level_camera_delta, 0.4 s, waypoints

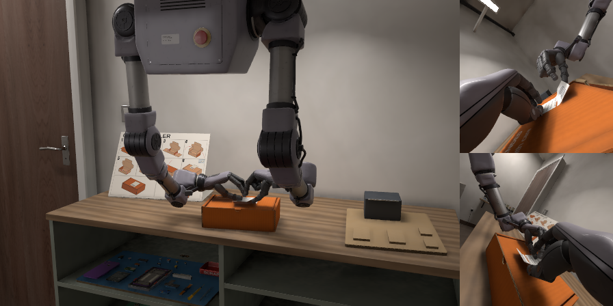R 70 386 1438, -45 82 36, -51 -57 64, 11, tips 15 28 125, 22 65 126, 5 43 74, -11 40 66, -27 37 59. L 35 409 1516, 76 64 -13, -63 77 11, 3, tips 16 -42 122, 22 -60 125, 5 -60 126, -12 -60 122, -31 -61 109. Base. Camera 498, 0 17 99, 100 1 0

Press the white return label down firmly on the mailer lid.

R510497485501500500499t500500500i500500500m500500500r500500500l500500500 L497507500502500502539t491540503i500499500r500500500l500500500 B500500500
